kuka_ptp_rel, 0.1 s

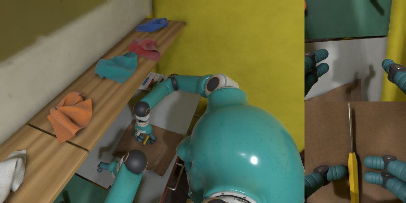R joints 57 50 -46 123 67 -98 85, 377 -135 825, 1 9 -100, 98 -19 0, 22, tips 0 -20 130, 12 19 131, -12 19 131. L joints 78 55 -57 139 -131 102 80, 437 123 951, 57 0 -82, 80 -20 56, 79, tips 0 49 145, 12 -47 147, -12 -48 147. Torso joints 452. Base. Camera 155 351 1659, 22 -67 -71, -97 -24 -7

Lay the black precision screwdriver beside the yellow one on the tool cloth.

R: PTP_REL {A1 0.60, A2 0.14, A3 0.57, A4 0.41, A5 0.95, A6 -0.71, A7 0.43}
R: GRIP(22.7)
L: GRIP(79.4)
